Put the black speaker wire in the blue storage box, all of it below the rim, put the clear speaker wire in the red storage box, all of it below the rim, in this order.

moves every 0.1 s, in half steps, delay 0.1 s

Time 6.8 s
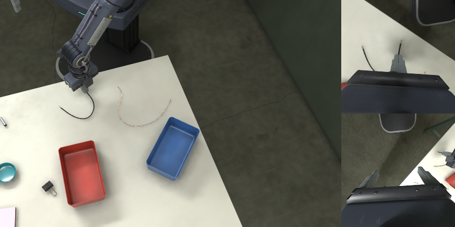C564 R388741464500600500585500448110e384667541 L451802419500600500572500570000e492688453

L519392490500520500500
L529394485500522498500
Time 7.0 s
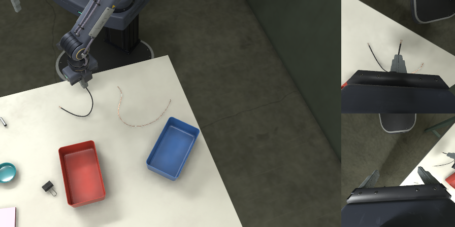C564 R388741464500600500585500448110e384667541 L452791418500600499576501565000e495683458

L543402476500524498500
L554410468499528498500
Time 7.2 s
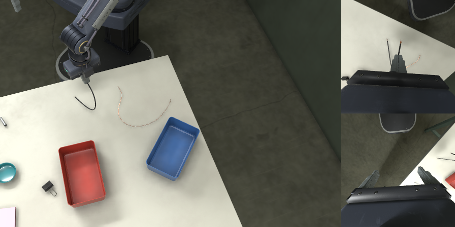C564 R388741464500600500585500448110e384667541 L455781416501600499581500558000e498680464

L565430463499532498500
L571442456499536498500
